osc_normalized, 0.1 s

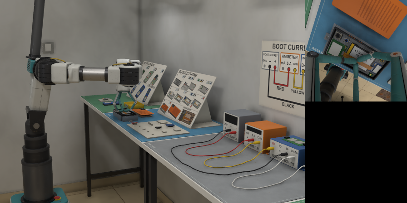R 494 -43 16, 0 3 -100, -2 -100 -3, 4, tips 0 -5 166, 9 4 168, -9 4 168. Base. Camera -232 -2102 518, 40 90 -19, 91 -41 0

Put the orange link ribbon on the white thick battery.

[0.000, 0.000, 0.000, 0.000, 0.000, 0.000, 0.81, 0.000, -0.009, 0.005, 0.006, 0.006, 0.005, -0.006, 0.005, 0.005, 0.000, 0.000, 0.000]
